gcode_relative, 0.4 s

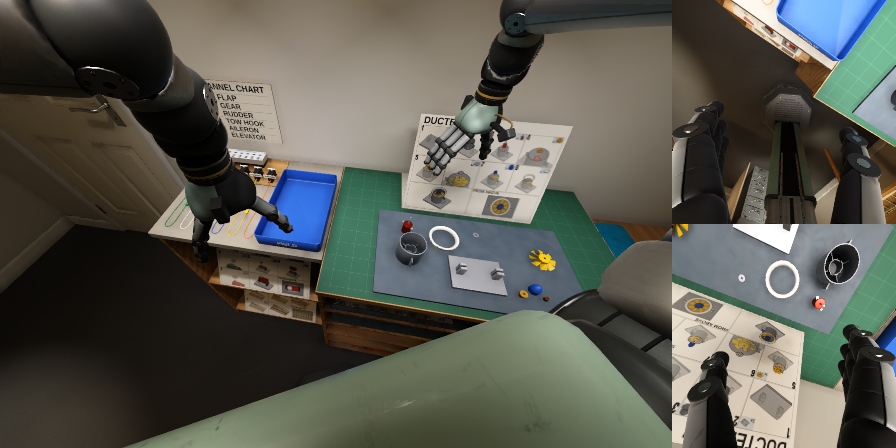R 512 -461 1100, 0 0 -100, 0 100 0, 126, tips 0 -75 145, 23 74 147, 0 74 147, -23 74 147. L 405 67 1121, 0 0 -100, 0 -100 0, 126, tips 0 76 145, 23 -74 147, 0 -74 147, -23 -74 147. Base. Camera 127 -23 1468, 59 -17 -79, -28 -96 0

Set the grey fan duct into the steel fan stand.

T1 G91 G1 X-32.5 Y43.6 Z-24.0 A0.0 B0.1 C-6.3 S108.6
T1 M100 (thumb) 0.0 13.2 0.2
T1 M100 (index) 0.0 -12.5 0.2
T1 M100 (middle) 0.0 -12.5 0.2
T1 M100 (ring) 0.0 -12.5 0.2
T2 G91 G1 X0.2 Y0.1 Z-0.1
